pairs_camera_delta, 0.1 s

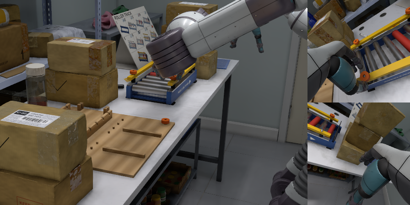R 435 -260 2069, -3 94 34, -80 -23 55, 119, tips 21 -14 152, 30 130 154, 6 130 155. L 65 -108 1769, -3 94 34, 97 11 -22, 40, tips 27 -24 154, 34 -84 155, 9 -85 155. Base. Camera 617, 3 -94 -34

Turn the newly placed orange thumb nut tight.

R: position x=-1 y=+0 z=-1 rotation rx=+0.1 ry=+0.0 rz=-0.1 thumb thumb_x=+0 thumb_y=+0 thumb_z=+0 index index_x=+0 index_y=+0 index_z=+0 middle middle_x=+0 middle_y=+0 middle_z=+0 | L: position x=+27 y=+3 z=-3 rotation rx=+0.1 ry=+0.2 rz=+0.2 grip=-8 thumb thumb_x=-7 thumb_y=-9 thumb_z=-1 index index_x=+0 index_y=+0 index_z=+0 middle middle_x=+0 middle_y=+0 middle_z=+0 | base forward=+0 left=+1 turn_left=+0.1
